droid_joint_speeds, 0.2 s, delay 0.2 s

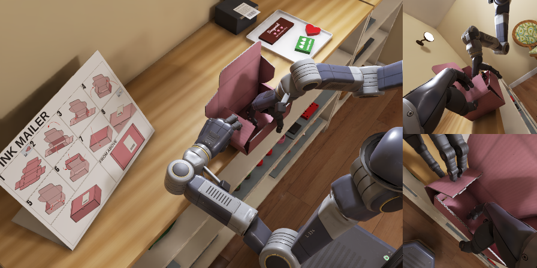R joints 12 42 -62 100 22 -99 49, 436 8 824, -21 0 -98, 96 17 -21, 60, tips 15 8 124, 24 79 125, 6 87 124, -10 41 66, -21 39 60. L joints 49 35 -45 73 108 -92 -87, 474 136 879, 11 -72 -68, 1 69 -73, 32, tips 15 -23 124, 23 -70 125, 6 -70 125, -10 -40 66, -21 -39 60. Torso joints 514. Base. Camera 82 767 1816, 38 -48 -79, -77 -63 1

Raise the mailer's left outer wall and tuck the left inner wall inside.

[0.00, 0.00, 0.00, -0.01, 0.00, 0.01, 0.00, 0.35, 0.000, 0.000, 0.000, -0.001, 0.012, 0.000, 0.005, -0.005, 0.005, 0.000, 0.000, 0.000, 0.000, 0.000, 0.000, -0.09, 0.06, -0.09, -0.02, 0.02, 0.05, -0.03, 0.67, 0.000, 0.000, 0.000, 0.000, 0.004, 0.005, 0.000, 0.000, 0.000, 0.000, 0.000, 0.000, 0.000, 0.000, 0.000, 0.002, 0.000, 0.000, 0.00]
